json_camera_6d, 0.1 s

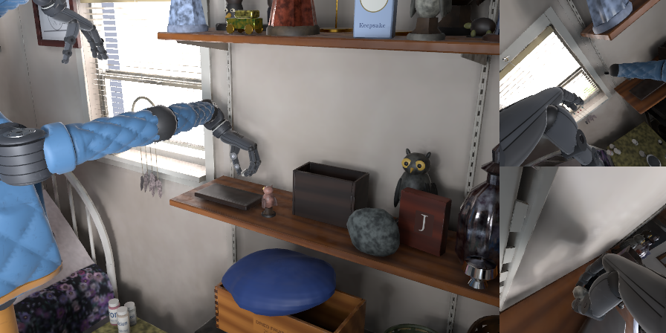R -11 11 1535, 8 96 27, 97 -1 -23, 18, tips 16 26 124, 25 59 125, 6 62 125, -13 53 121. L -453 -301 1349, 2 95 32, -59 27 -76, 96, tips 17 13 122, 29 -106 124, 6 -107 125, -18 -107 121. Camera 563, -2 -95 -32
{"right": {"position": [-0.011, 0.011, 1.535], "rotation": [0.217, -0.283, 0.934, 0.973, -0.012, -0.230], "gripper": 0.018, "thumb": [0.016, 0.026, 0.124], "index": [0.025, 0.059, 0.125], "middle": [0.006, 0.062, 0.125], "ring": [-0.013, 0.053, 0.121]}, "left": {"position": [-0.453, -0.301, 1.349], "rotation": [0.806, 0.177, -0.565, -0.592, 0.266, -0.761], "gripper": 0.096, "thumb": [0.017, 0.013, 0.122], "index": [0.029, -0.106, 0.124], "middle": [0.006, -0.107, 0.125], "ring": [-0.018, -0.107, 0.121]}}

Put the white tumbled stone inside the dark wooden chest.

{"right": {"position": [0.016, -0.005, 1.501], "rotation": [0.209, -0.272, 0.939, 0.972, -0.042, -0.229], "gripper": 0.004, "thumb": [0.017, 0.035, 0.122], "index": [0.025, 0.055, 0.123], "middle": [0.006, 0.057, 0.123], "ring": [-0.013, 0.053, 0.121]}, "left": {"position": [-0.452, -0.300, 1.349], "rotation": [0.806, 0.177, -0.565, -0.592, 0.266, -0.761], "gripper": 0.096, "thumb": [0.017, 0.013, 0.122], "index": [0.029, -0.106, 0.124], "middle": [0.006, -0.107, 0.125], "ring": [-0.018, -0.107, 0.121]}}
